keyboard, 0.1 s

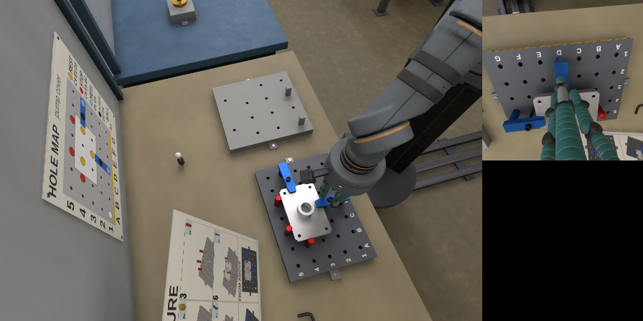R 192 662 248, -1 100 0, 80 1 -61, 25. Base. Camera 1606, -4 88 47, 100 4 0

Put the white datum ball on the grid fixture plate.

> r5
